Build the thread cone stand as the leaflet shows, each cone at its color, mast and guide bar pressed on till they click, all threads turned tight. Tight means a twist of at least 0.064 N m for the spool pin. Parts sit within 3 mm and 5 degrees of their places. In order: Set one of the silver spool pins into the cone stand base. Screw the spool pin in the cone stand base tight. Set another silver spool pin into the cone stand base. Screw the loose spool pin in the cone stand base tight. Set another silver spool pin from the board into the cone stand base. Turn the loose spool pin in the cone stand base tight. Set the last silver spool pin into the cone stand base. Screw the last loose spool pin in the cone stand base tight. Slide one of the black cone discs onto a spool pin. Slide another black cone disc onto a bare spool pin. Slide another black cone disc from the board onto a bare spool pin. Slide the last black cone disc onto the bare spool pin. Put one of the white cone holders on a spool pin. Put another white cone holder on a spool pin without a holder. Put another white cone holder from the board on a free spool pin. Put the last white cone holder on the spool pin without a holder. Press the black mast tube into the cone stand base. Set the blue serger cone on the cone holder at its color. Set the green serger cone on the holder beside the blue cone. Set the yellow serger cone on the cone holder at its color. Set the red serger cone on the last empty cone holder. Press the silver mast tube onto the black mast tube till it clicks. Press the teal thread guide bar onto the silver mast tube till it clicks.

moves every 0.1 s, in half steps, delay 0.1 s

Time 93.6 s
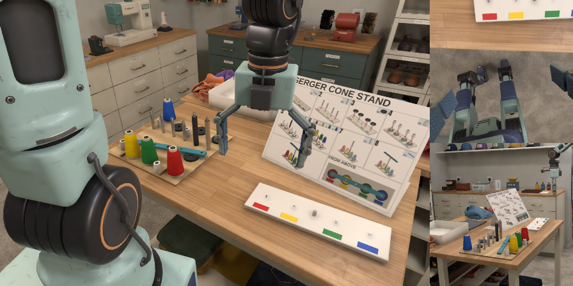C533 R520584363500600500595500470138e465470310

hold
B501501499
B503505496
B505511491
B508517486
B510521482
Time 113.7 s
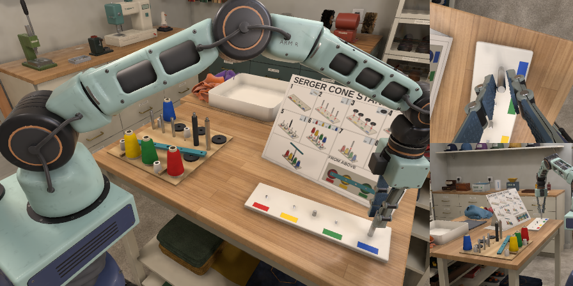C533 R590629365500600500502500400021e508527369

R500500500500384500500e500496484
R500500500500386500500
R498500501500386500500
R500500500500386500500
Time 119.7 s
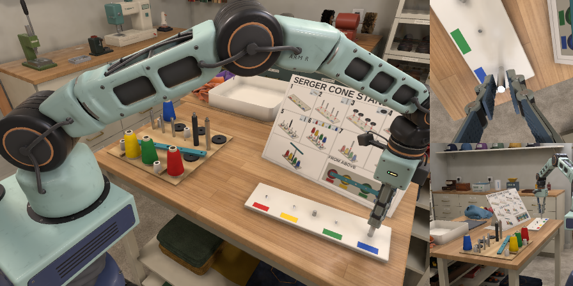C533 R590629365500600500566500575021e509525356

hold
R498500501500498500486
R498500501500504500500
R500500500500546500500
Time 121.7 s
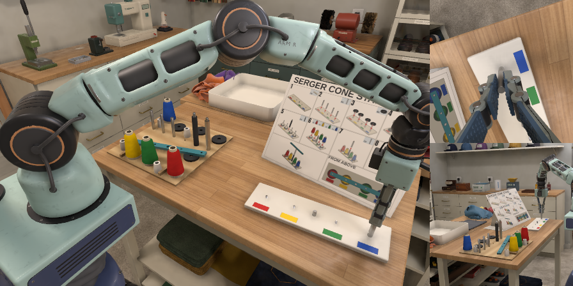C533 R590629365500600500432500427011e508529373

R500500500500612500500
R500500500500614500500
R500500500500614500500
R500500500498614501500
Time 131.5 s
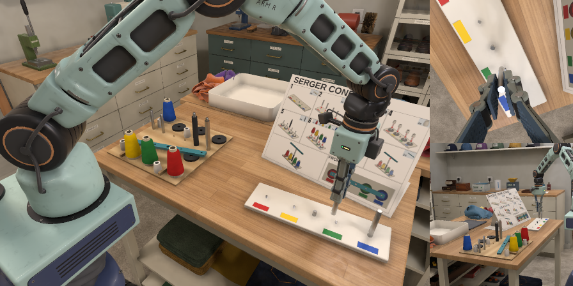C533 R571622376500600500564500577011e499506356

R503506500499488498500
hold
hold
hold
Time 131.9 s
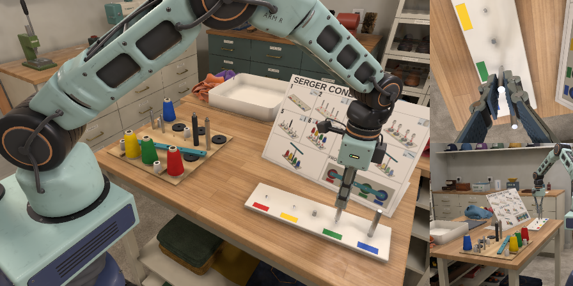C533 R573625375500600500551500586011e500509355

R500504500
R500508500
R500510500
R501510502
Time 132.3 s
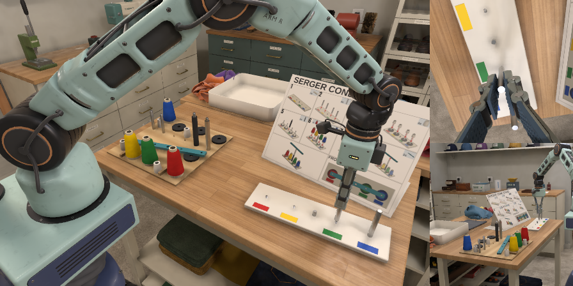C533 R573625375500600500551500586011e501509355

R500510500
R500510500e501504507
hold
hold
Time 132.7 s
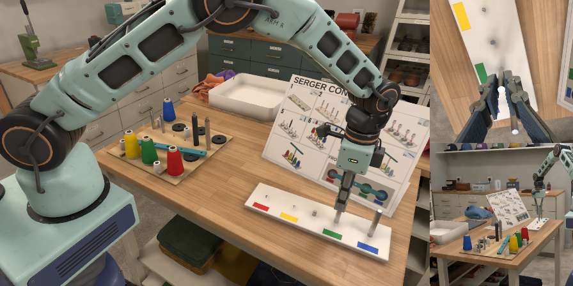C533 R573628376501600500551500586011e501510356

hold
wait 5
R500500500500548500500
R500500500500596500500
R500500500500614500500
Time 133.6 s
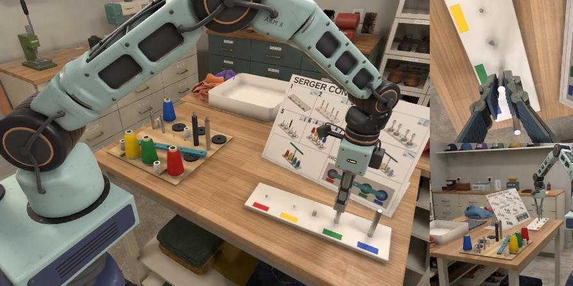C533 R573628376501600500555500584011e501510357

R500500500500614500500
R500500500500616500500
R500500500500616500500
R500500500498616501500
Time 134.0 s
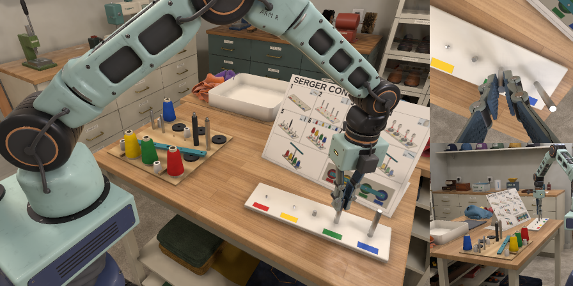C533 R573628376501600500600499504011e500510364

R500500500498616501500
R500500500500616500500
R500498500500616500500
R500498500498616501500
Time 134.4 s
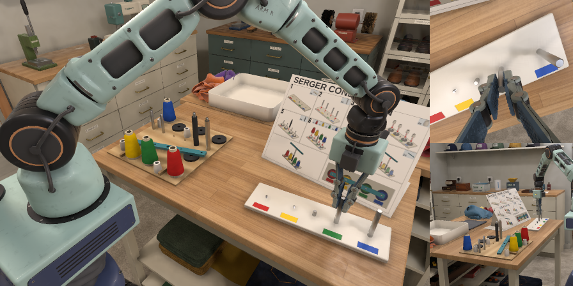C533 R573628376501600500568500427011e499510371

R500498500498614501500
R500498500500614500500
R500498500499616498500
R500498500499614498500
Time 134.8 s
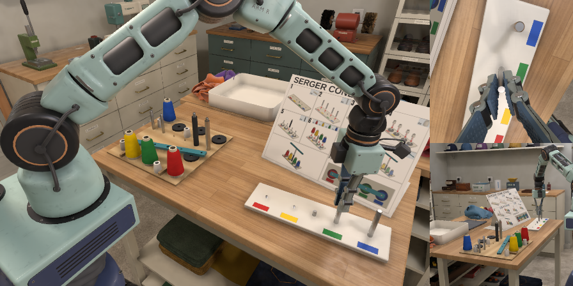C533 R573628375500600500488500401011e498512378

R500498500500614500500
R500498500500616500500
R500498500500616500500
R500498500499616498500e493518536
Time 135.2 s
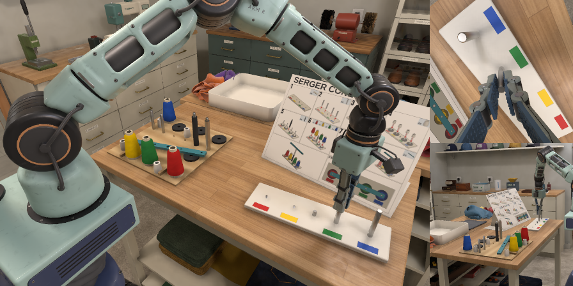C533 R573628375500600500417500444011e497515385

R500498500499616498500
R500498500499614498500
R500498500500608500510
R500498500500570500500
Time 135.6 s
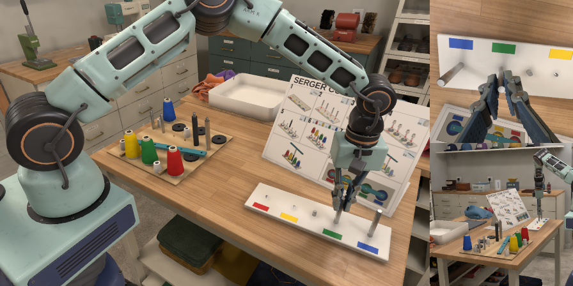C533 R573628375500600500401500516011e496519392

R500500500500520500500
R499502498500458500500
R500502497500410500500
R500500500500388500500
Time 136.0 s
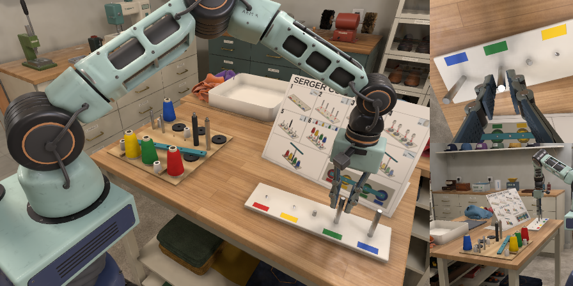C533 R573628375500600500410500543021e496519393

R500500500500386500500e504486479
R500500500499384498500
R500500500499384498500
R500500500500384500500
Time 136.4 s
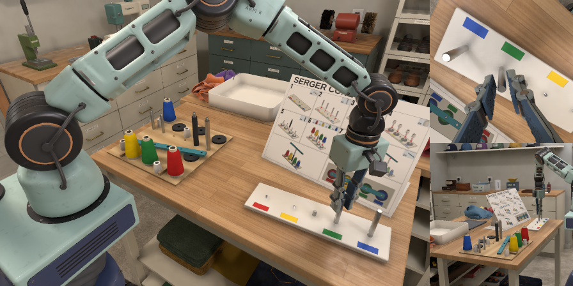C533 R573628375501600500408500461021e496516388

R500500500500384500500
R500500500500384500500
R500500500500384500500
R500498500498386501500
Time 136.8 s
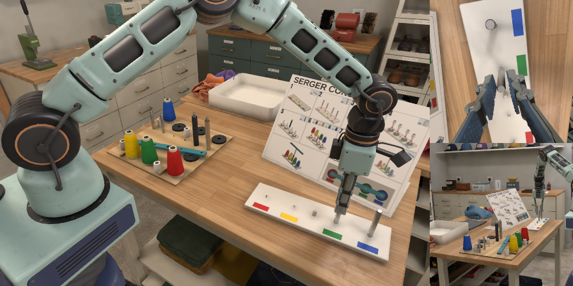C533 R573628375501600500459500409021e497512380

R500500500498386501500
R500500503500386500500
R500500500500384500500
R499500498500384500500
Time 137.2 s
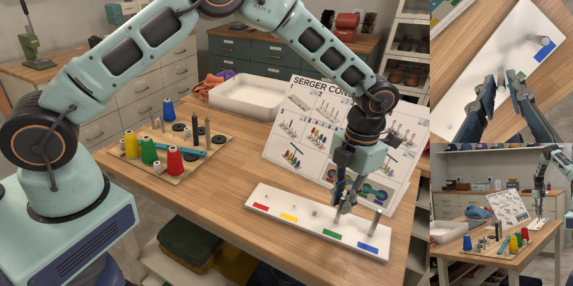C533 R573628375500600499542499409021e499511373

R500500500501384502500
R500500500501384502500
R500500500500384500500
R497500500500386500500
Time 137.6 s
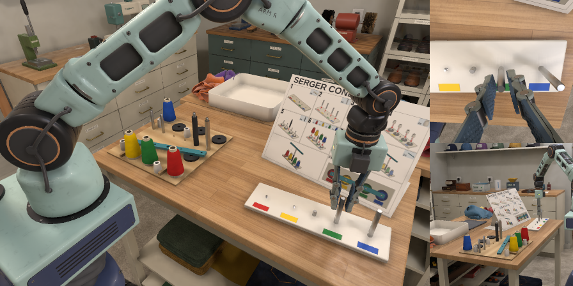C533 R573628376500600500596500473021e500510365

R500500500500386500500
R500500500500386500500
R500500500500394500486
R499500498500430500500
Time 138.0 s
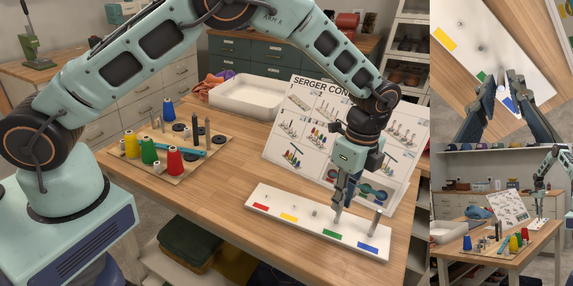C533 R573628376500600500577500564021e501510358

R500502500500480500500
R500502500500544500500e498498520
R500502500500594500500
R500502500500614500500
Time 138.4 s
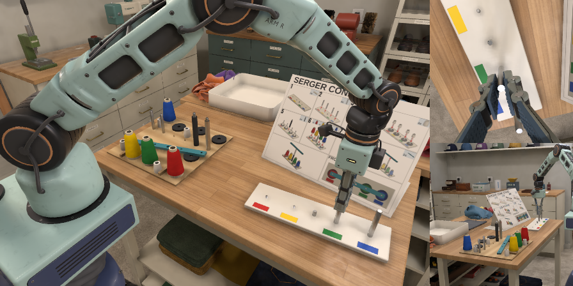C533 R573628375500600500565500576011e501510357

R500502500500616500500
R500502500500616500500
R500502500500616500500
R500502500500616500500
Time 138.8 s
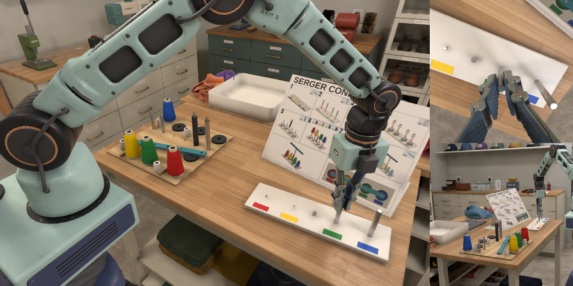C533 R573628375500600500600500500011e500510364

R500502500498616501500
R500502500498616501500
R500500500500614500500
R500500500500614500500
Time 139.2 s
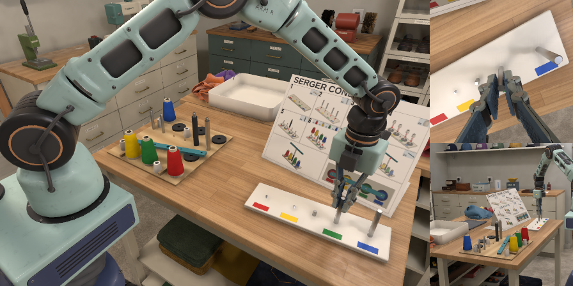C533 R573628375500600500565500424011e499510371

R500500500498616501500
R500500500498616501500
R500500500500616500500e494514541
R500500500499616498500
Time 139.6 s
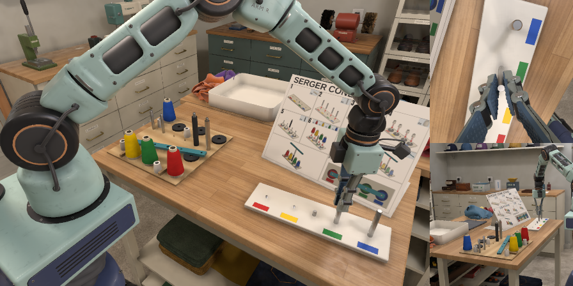C533 R573628375500600500486500401011e498512378

R500500500497616500500
R502500499500616500500
R502500499500616500500
R500500500500616500500
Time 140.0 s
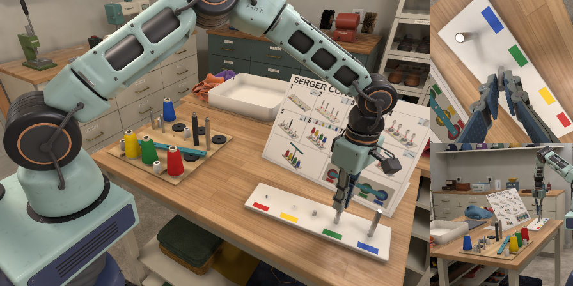C533 R573628376500600500421500438011e497515386

R500500500500616500500
R500500500498616501500
R500500500498606501500
R500500500497568500500
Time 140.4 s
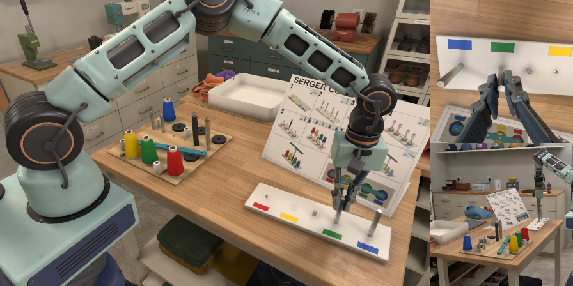C533 R573628376500600500405500530011e496519392

R500500500499526498500
hold
hold
R500500500500500500510
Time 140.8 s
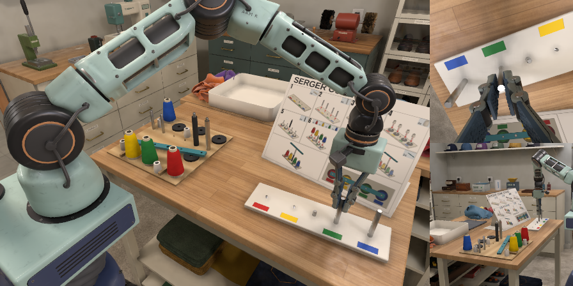C533 R573628376500600500418501558011e495520394

R500500500500494500500
R499502498500454500500
R499502498500410500500
R502500499500390500500e503486478
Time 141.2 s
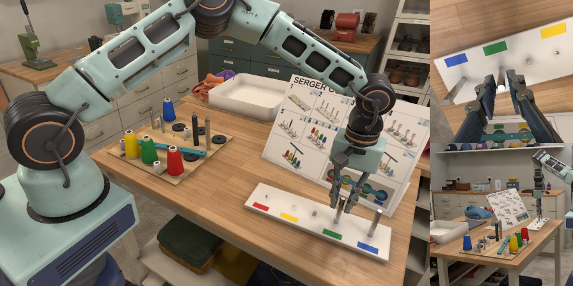C533 R573628376500600499411500546021e496520393

R500498500500386500500
R500500500500384500500
R500498500500386500500
R500500500500386500500
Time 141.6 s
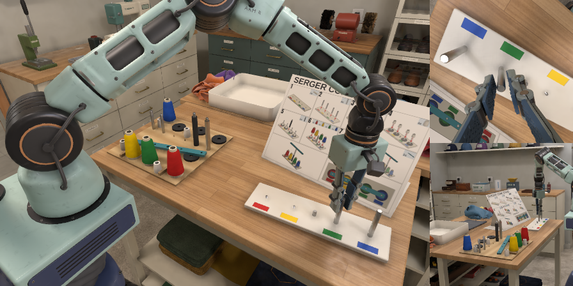C533 R573628375500600500407500464021e496516388

R500500500500384500500
R500500500500384500500
R500500500500384500500
R500500500500384500500
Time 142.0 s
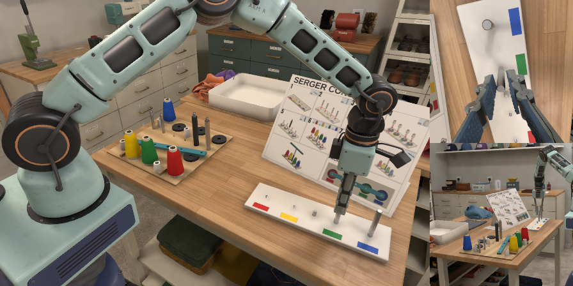C533 R573628375500600500456500410021e497513381

R500500500500384500500
R500498500500384500500
R500500500500386500500
R500500500500386500500
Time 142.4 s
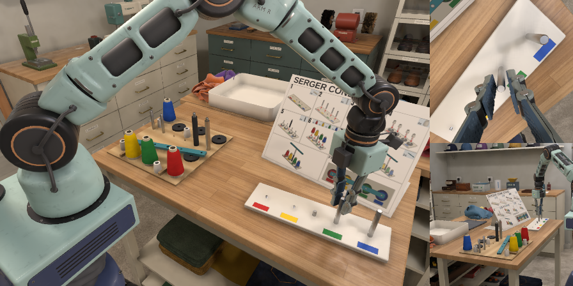C533 R573628375501600500549499413021e498510373

R500500500500386500500e506498475
R500500500500386500500
R498500501500386500500
R500500500500386500500
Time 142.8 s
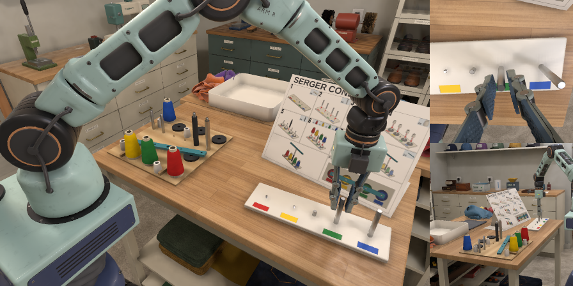C533 R573628375500600500598500480021e500510367

R500500500500386500500
R500500500500386500500
R500500500500392500486
R500500500500430500500
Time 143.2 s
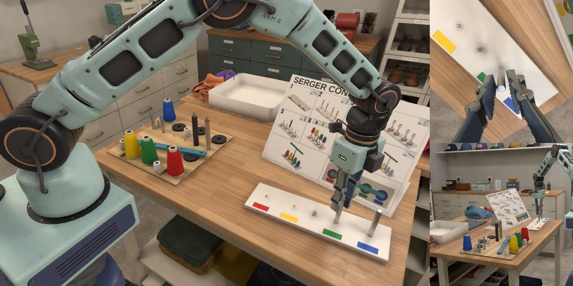C533 R573628375500600500579500561021e501510359

R500502500500480500500
R500502500500544500500
R500502500500594500500
R500502500500616500500
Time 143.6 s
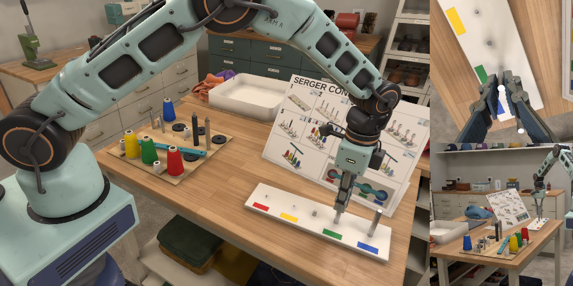C533 R573628375500600500568500574011e501510358

R500502500500618500500
R500500500500616500500
R500500500500616500500
R500500500498616501500
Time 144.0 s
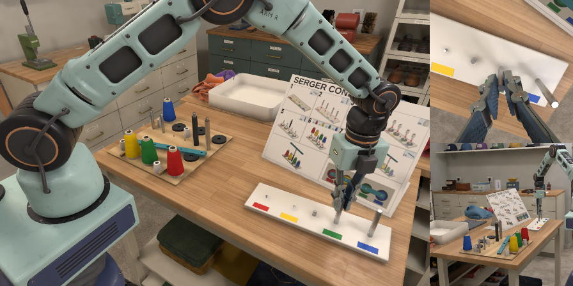C533 R573628375501600500600500497011e500510364

R500500500498614501500
R500500500500614500500
R500500500500616500500
R500500500500616500500
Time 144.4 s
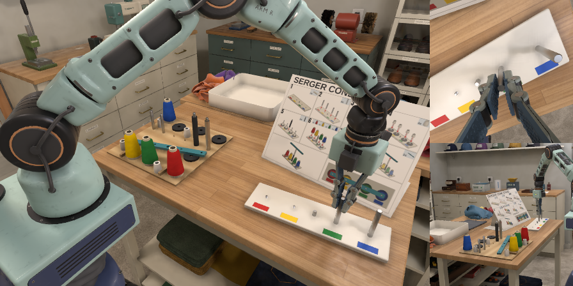C533 R573628375500600500563500422011e499510372

R500500500498616501500
R500500500498616501500
R500500500500614500500e494514541
R500500500499616498500
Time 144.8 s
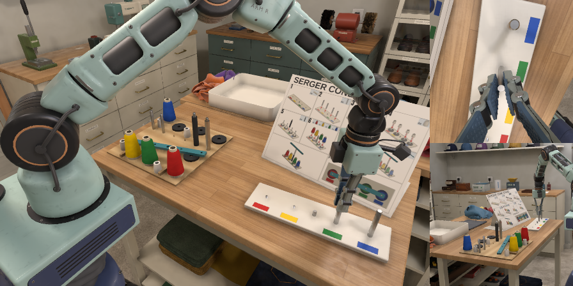C533 R573628375500600500482500402011e498512379

R500500500497616500500
R500500500500616500500
R500500500500616500500
R500500500500614500500
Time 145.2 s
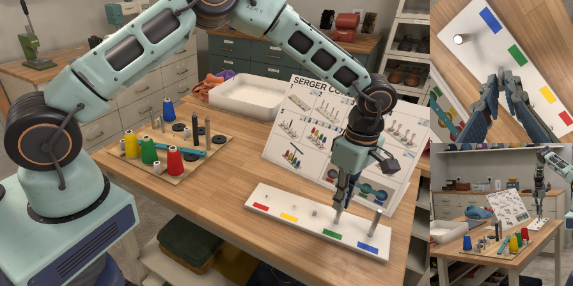C533 R573628376500600500419500441011e496515387

R500500500500616500500
R500500500500616500500
R500500500498608501510
R500500500498570501500
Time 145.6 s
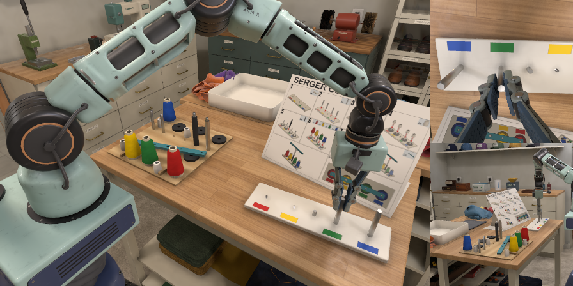C533 R573628376500600500403500523011e496519392

R500500500500520500500
R499502498500458500500
R499500498499410498500
R500500500499388498500
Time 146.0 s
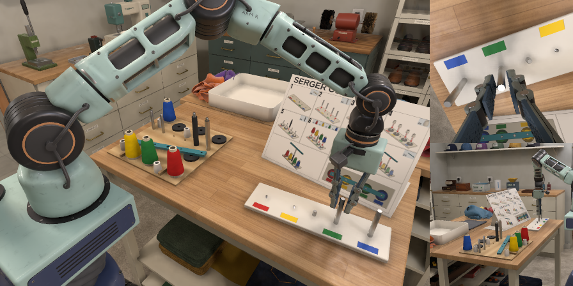C533 R573628376500600500413500549021e496520393

R500500500500384500500e504484476
R502500499500386500500
R500500500500386500500
R500500500500384500500
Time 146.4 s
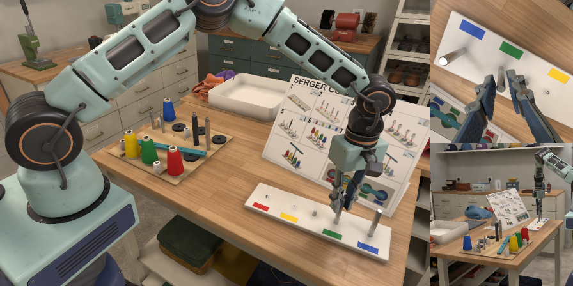C533 R573628375500600500402500478021e496516388

R500500500500384500500
R500498500500386500500
R500500500500386500500
R500500500500386500500
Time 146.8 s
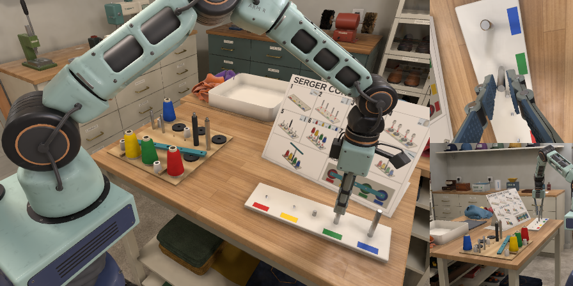C533 R573628376501600500453500412021e497513381

R500500500500384500500
R500500500500384500500
R500498500500384500500
R500500500500386500500
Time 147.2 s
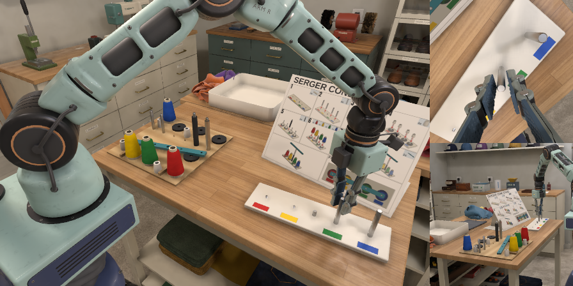C533 R573628375501600500547500411021e499511373

R500500500500386500500
R500500500500386500500e506498475
R500500500500386500500
R500502500500386500500
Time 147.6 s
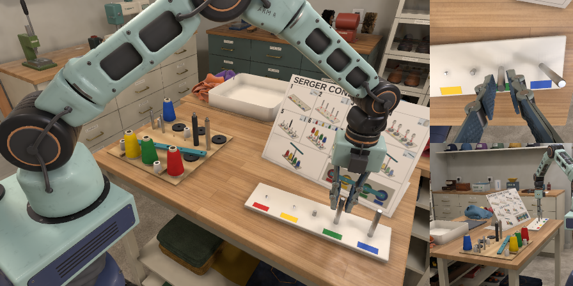C533 R573628375500600500597500477021e500510367

R500502500500386500500
R500500500500384500500
R500500500500390500500
R499500498500432500500
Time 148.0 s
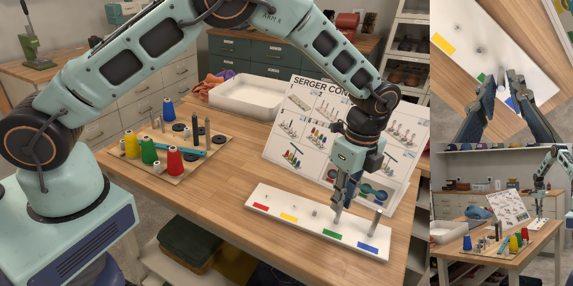C533 R573628376500600500581500558021e501510360

R499500498500476500500
hold
hold
R500500500500498500486
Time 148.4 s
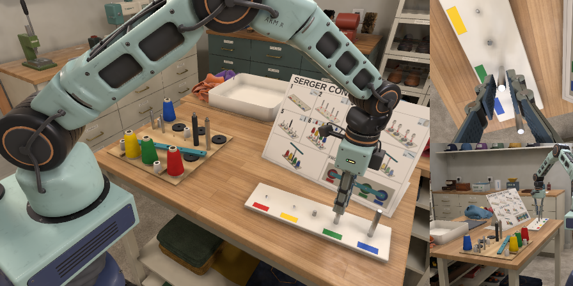C533 R573628375500600500560500580021e501510357

R500500500500504500500
R500500500500546500500
R500500500500592500500
R500500500500612500500
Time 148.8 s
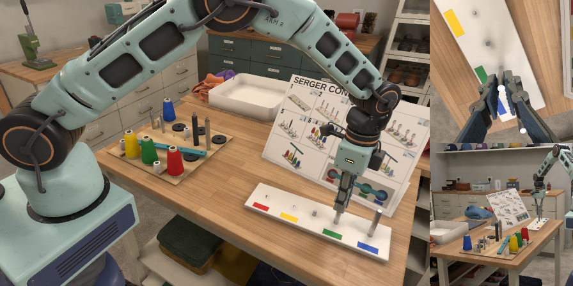C533 R573628375500600500570500571011e501510358

R500500500500614500500
R500500500500614500500
R500500500500612500500
R500500500498612501500
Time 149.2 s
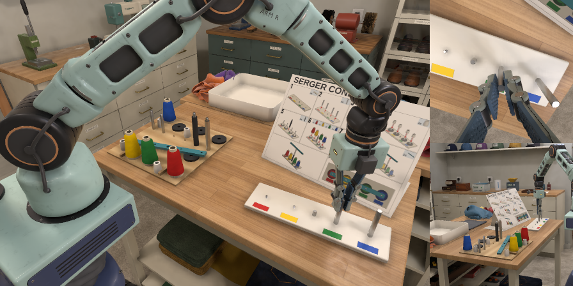C533 R573628375500600500600500506011e500510365

R500500500498612501500
R500500500498614501500
R500500500500612500500
R500500500500612500500
